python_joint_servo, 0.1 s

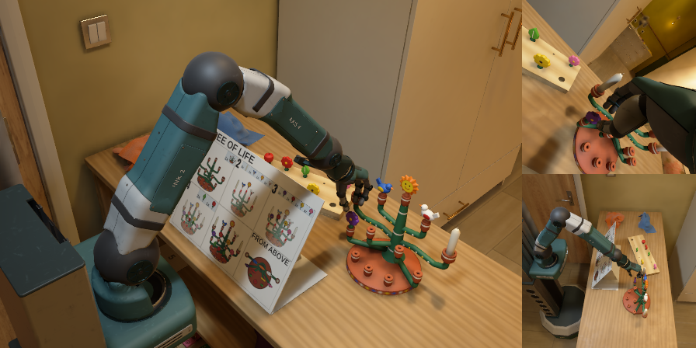R joints 5 28 110 3 -8, 633 -42 159, 3 -8 -100, 100 2 3, 26, tips 15 27 124, 21 68 125, 4 68 125. Torso joints 638. Base. Camera -211 -673 1015, 52 60 -60, 76 -65 1
arm.servo_j([0.092, 0.486, 1.928, 0.050, -0.136])
arm.gripper.move(0.026)
arm.move_thumb(0.015, 0.027, 0.124)
arm.move_index(0.021, 0.068, 0.125)
arm.move_middle(0.004, 0.068, 0.125)
torso.move(0.638)
base.move(0.000, 0.000, 0.000)

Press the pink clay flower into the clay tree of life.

arm.servo_j([0.087, 0.385, 1.927, 0.153, -0.152])
arm.gripper.move(0.031)
arm.move_thumb(0.015, 0.024, 0.125)
arm.move_index(0.021, 0.071, 0.125)
arm.move_middle(0.004, 0.070, 0.124)
